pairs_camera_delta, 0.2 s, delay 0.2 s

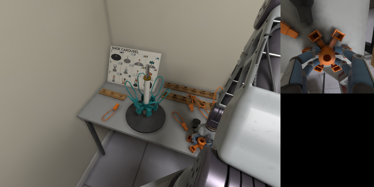R 338 264 733, 1 72 70, 88 33 -34, 38, tips 18 -26 147, 18 28 146, -18 26 147, -18 -27 146. Base. Head -19 44. Camera 698, 0 -72 -69

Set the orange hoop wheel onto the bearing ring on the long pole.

position x=+0 y=+0 z=+0 grip=-12 thumb thumb_x=+0 thumb_y=+7 thumb_z=+0 index index_x=+0 index_y=-6 index_z=+0 middle middle_x=+0 middle_y=-6 middle_z=+0 ring ring_x=+0 ring_y=+6 ring_z=+0 | base forward=+0 left=+0 turn_left=+0.0
